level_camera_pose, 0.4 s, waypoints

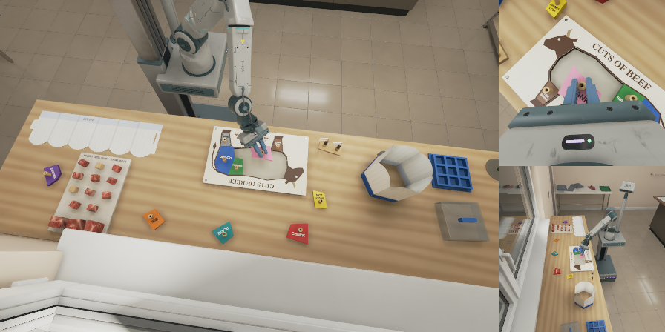R 53 878 375, 38 79 -47, -78 0 -63, 14. Base. Camera 1827, 0 94 34, 100 0 0
R513720344538579453422500437014 B500500500

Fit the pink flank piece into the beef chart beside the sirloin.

R497721348536580451420499440001
